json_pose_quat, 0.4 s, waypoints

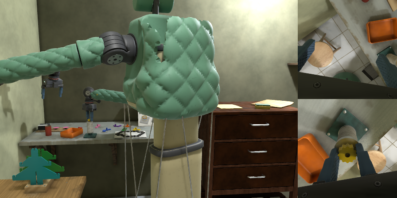R 741 151 135, -1 0 -100, -92 -40 1, 30. L 707 421 340, 29 8 -95, 27 -96 0, 110. Base. Camera -979 719 553, 83 -54 -15, -54 -84 0
{"right": {"position": [0.741, 0.151, 0.135], "rotation": [0.002, 0.837, -0.547, -0.003], "gripper": 0.030}, "left": {"position": [0.707, 0.421, 0.340], "rotation": [0.021, -0.979, -0.134, -0.149], "gripper": 0.110}, "base": [0.000, 0.000, 0.000]}

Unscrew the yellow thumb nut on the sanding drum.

{"right": {"position": [0.741, 0.151, 0.136], "rotation": [0.003, 0.994, -0.113, -0.003], "gripper": 0.020}}
